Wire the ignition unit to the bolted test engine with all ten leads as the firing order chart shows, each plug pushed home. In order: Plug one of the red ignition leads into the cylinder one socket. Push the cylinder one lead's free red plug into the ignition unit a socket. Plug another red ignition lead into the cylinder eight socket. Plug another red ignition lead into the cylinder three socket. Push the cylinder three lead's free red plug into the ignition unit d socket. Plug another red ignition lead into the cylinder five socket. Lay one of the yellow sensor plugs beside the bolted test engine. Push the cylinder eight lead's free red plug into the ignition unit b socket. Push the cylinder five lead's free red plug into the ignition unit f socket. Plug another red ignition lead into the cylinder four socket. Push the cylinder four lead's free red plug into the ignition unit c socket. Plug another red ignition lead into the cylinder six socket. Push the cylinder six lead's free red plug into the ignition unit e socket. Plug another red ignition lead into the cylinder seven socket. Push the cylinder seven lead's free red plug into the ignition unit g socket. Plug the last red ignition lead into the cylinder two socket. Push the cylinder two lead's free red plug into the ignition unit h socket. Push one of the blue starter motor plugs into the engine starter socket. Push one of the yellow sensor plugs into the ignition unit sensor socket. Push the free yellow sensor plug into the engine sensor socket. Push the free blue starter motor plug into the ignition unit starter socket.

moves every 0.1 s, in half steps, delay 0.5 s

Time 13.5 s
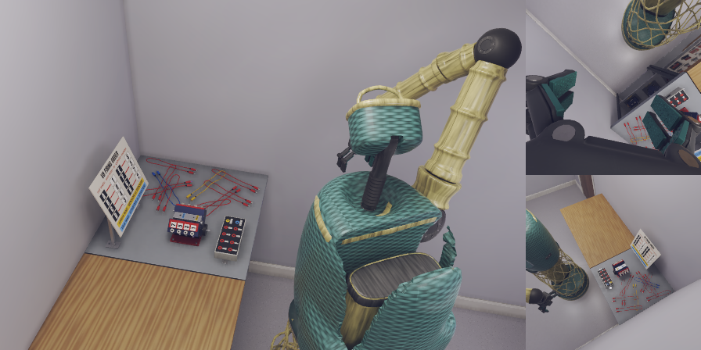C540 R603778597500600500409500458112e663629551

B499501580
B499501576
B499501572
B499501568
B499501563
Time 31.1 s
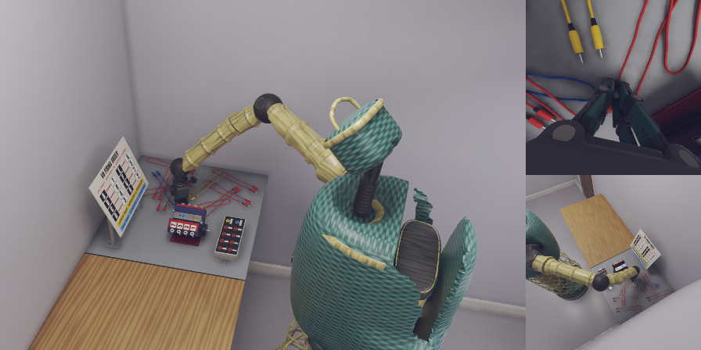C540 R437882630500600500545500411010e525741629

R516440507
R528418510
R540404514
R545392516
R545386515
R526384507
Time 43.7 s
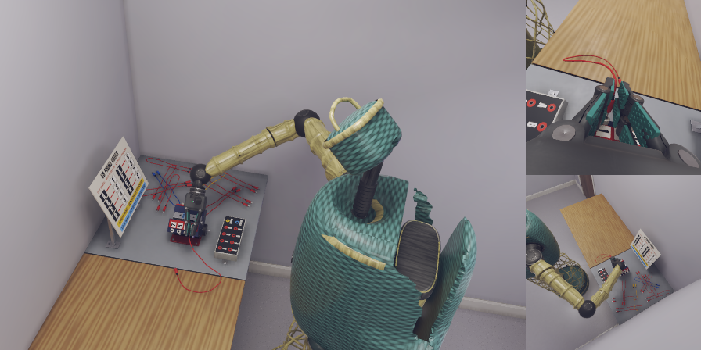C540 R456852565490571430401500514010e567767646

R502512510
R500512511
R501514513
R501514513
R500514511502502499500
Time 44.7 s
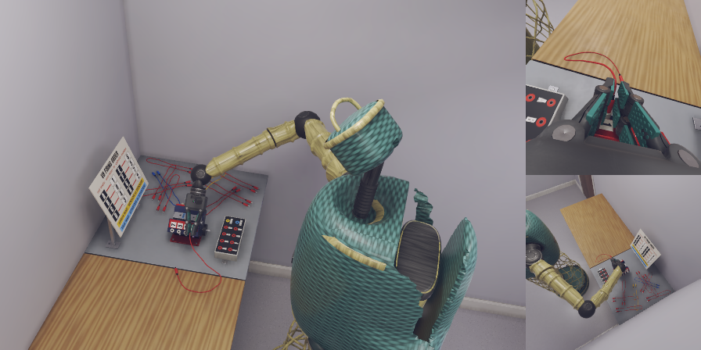C540 R456854568490570429401500514010e567768645

hold
hold
hold
hold
R500500500500500500500
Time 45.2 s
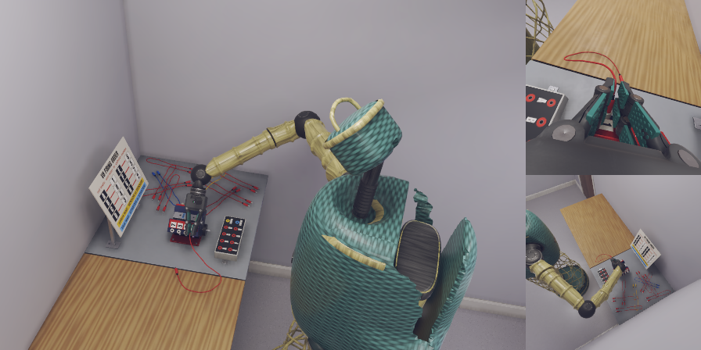C540 R456854568490570430401500514010e567768645

hold
hold
hold
hold
hold
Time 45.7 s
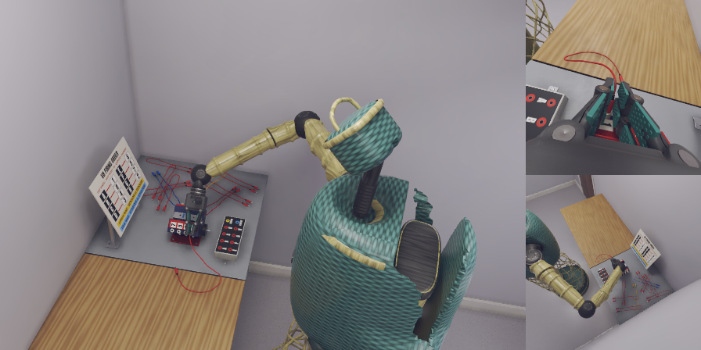C540 R456854568490570429401500514010e567768646

hold
hold
hold
R499500498500500500510
R499500498500500500507
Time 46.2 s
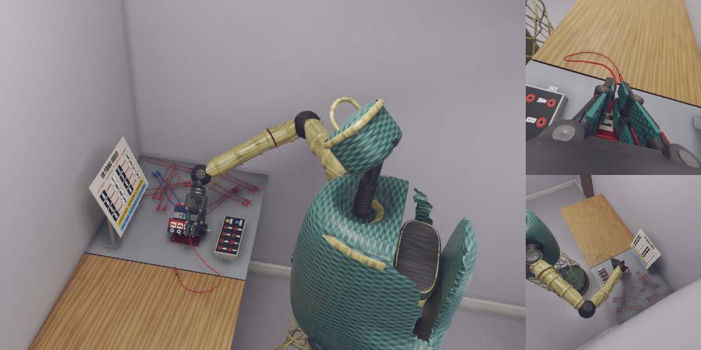C540 R456854568490570429401500514010e567768646

hold
hold
hold
hold
R501494504
R500488506502500499500
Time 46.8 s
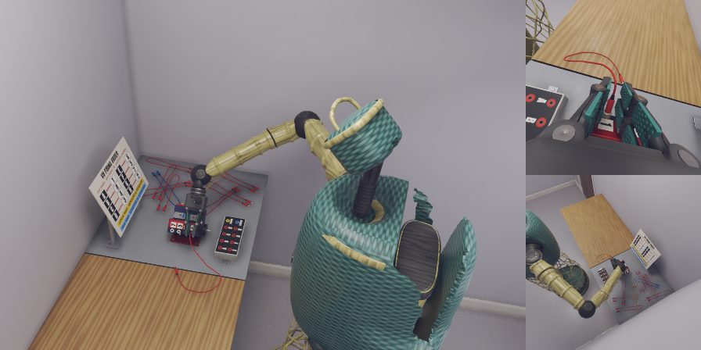C540 R456854568490570429401500514017e567768645

R500472506503500501500
R499454498504496505500
R494436479510488509500
R489430455519480514512
R480438428532470520500
R475458411541464522526
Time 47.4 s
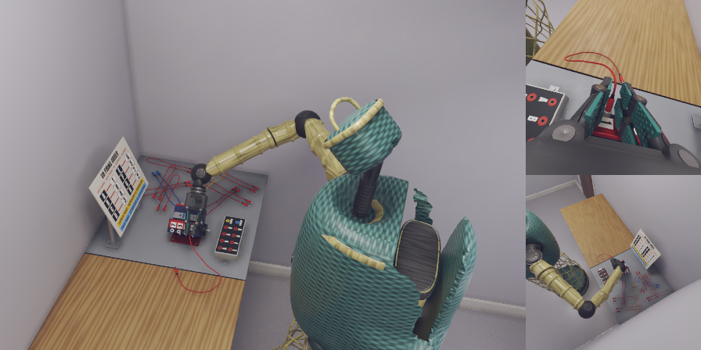C540 R456852569490570430401500514017e568766646

R475496404550462517500
R476534413553468509511e369466451
R479572431552476501500e364486438
R484600448551486497507e372504432
R490614463543492496500
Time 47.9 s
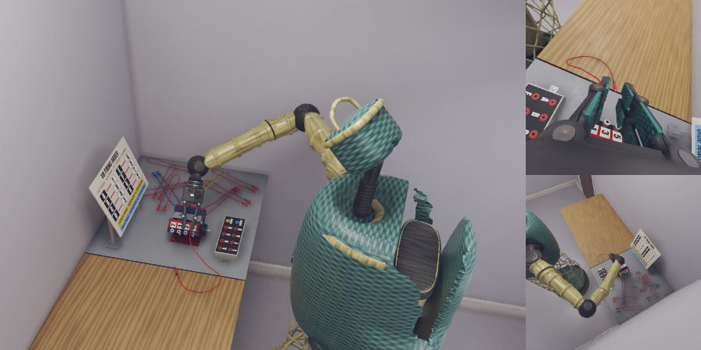C540 R453837558492581442401486495033e558756644

R493618472537496496503
R497604482529498497500
R497584488519500499500e451538457
R500556496
R504534499
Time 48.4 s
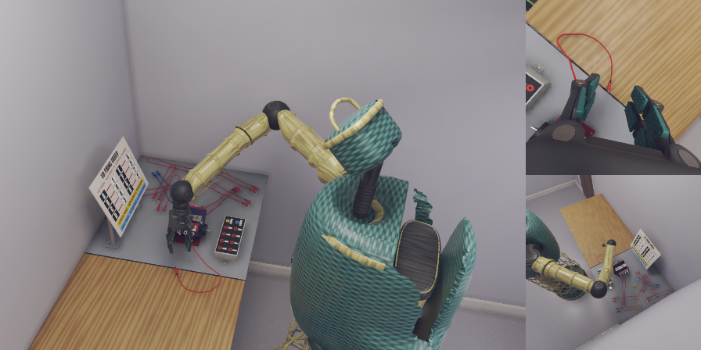C540 R448853540498598483406492467058e525753629

R500514500
R499506498502500499500
hold
hold
hold
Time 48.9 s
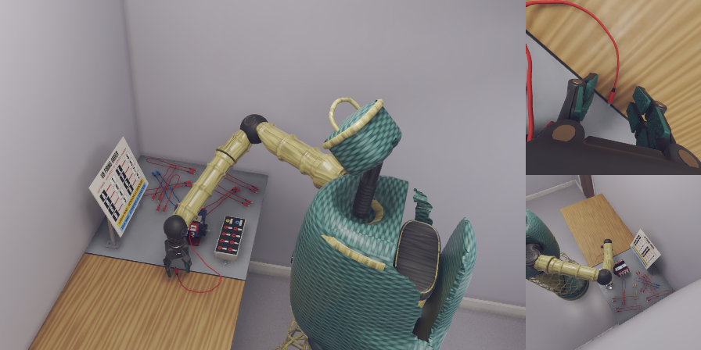C540 R447875536500600501407500464060e513761619

hold
R503500501
hold
hold
R500500500
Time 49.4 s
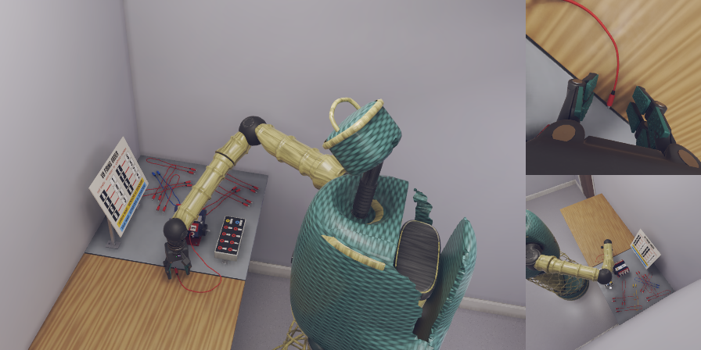C540 R446876536500600501407501464060e512761619

hold
hold
R499502498500500500466
R497504499
R497506499498498501500
R497508499
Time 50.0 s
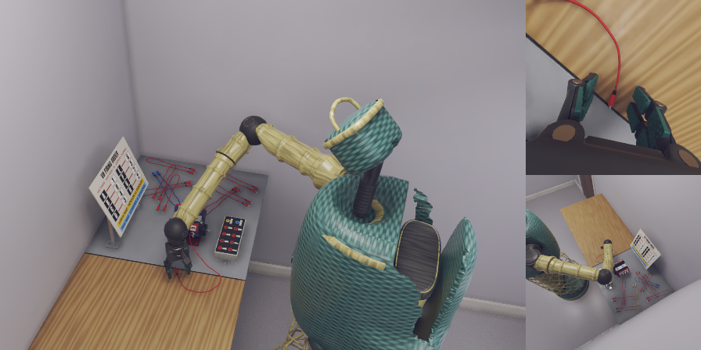C540 R447876536500600501407501464060e513761619

R498508501
R497508499498498501500
R499508498
R500508500
R500510500
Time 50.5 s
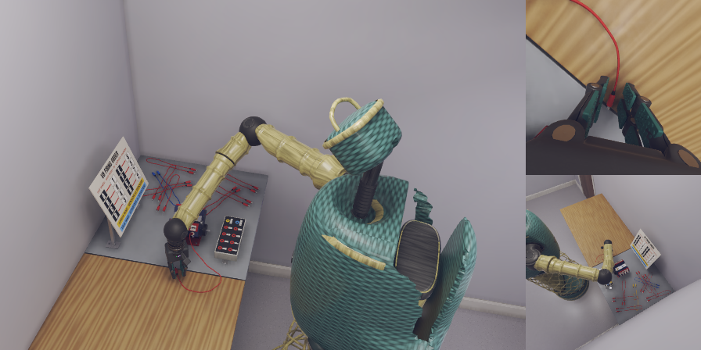C540 R446877536500600500407500464026e512762619

R499510498
R499510498
R500510500
R500512500
R500512500
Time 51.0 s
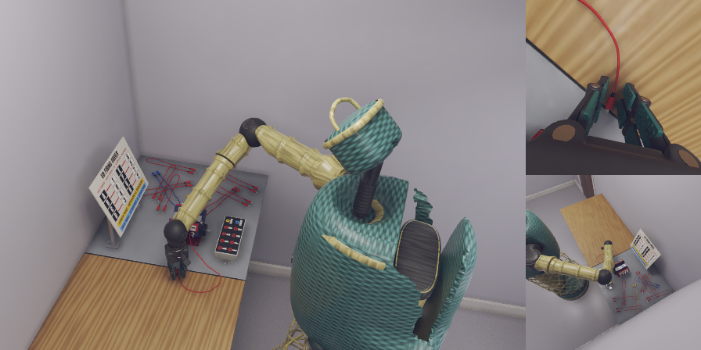C540 R446880536500600500407500463026e512763618

R500500500
hold
hold
hold
hold
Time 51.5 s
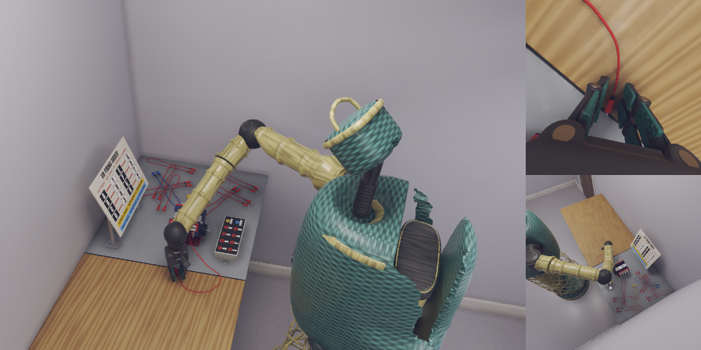C540 R446882536500600500407500463026e512764618

hold
R501500497500500500474
hold
hold
hold
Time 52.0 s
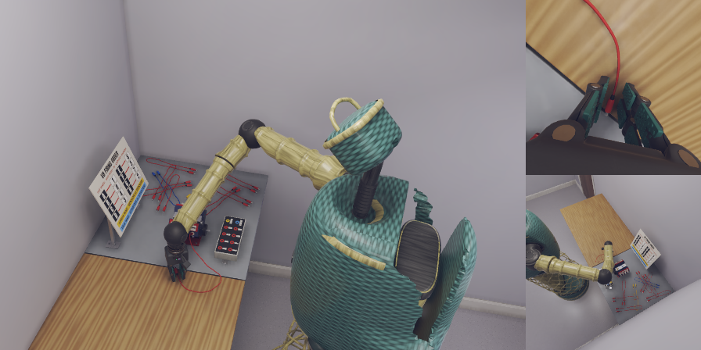C540 R446882536500600500407500463026e512764618

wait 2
R500492500
R500482500
R504466500501504502500
R510456503500510506500
R521450505501520514500
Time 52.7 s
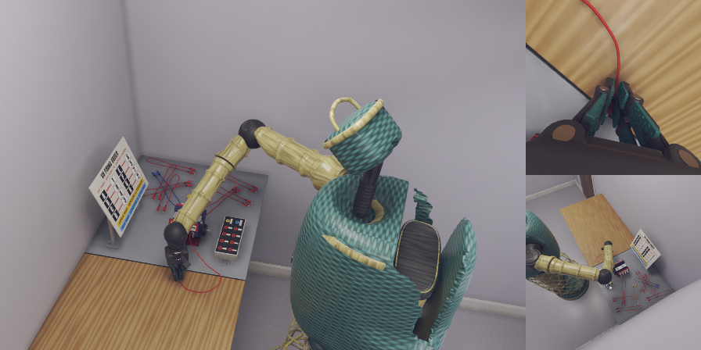C540 R446882536500600500407500463009e512764618

R534452510501532523500e554486545
R546454514498546533500e576502556
R556458517495554541500e590518559
R560460517489558548500e605538557
R560462517484558547500e612550555
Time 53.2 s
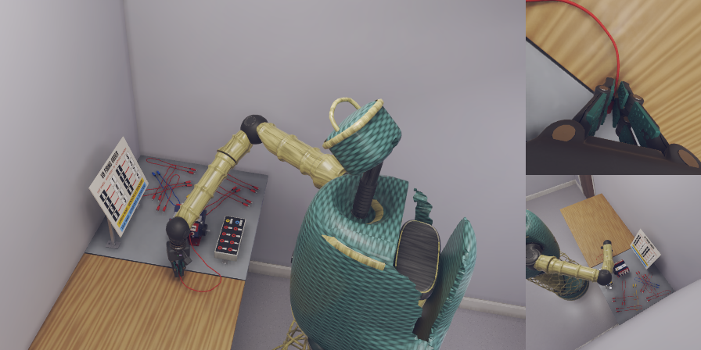C540 R448873537494600501405495470009e516759622

R561462519481556549500e618558548
R561462523477552550500e627560542
R560462528471550552500
R559462535467548552500
R559464541463544553500
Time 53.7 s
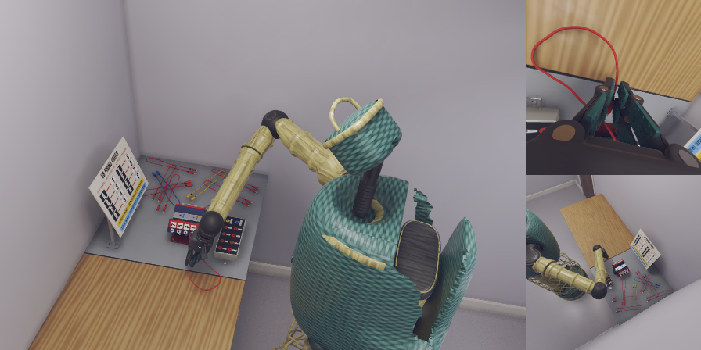C540 R463861541459591505411459518009e540765636

R557464546461540554500
R557466546457536554500
R554472545455532554500
R549488541453526555500
R539506538450522554500
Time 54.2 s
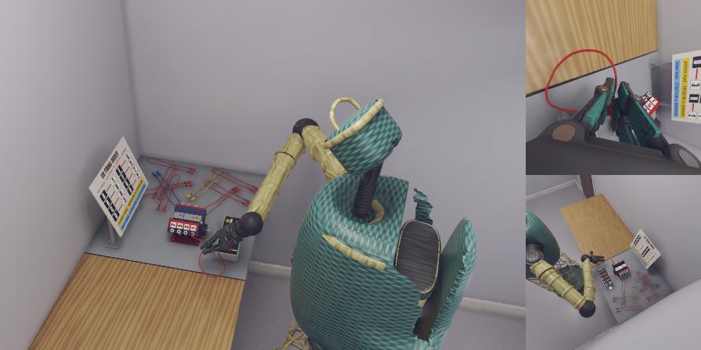C540 R478851549426566510455440566009e575777645

R527528535450516552500
R516544530453512549500
R503554525462506541500e502552484
R492554518471504531500
R485548512483502517500
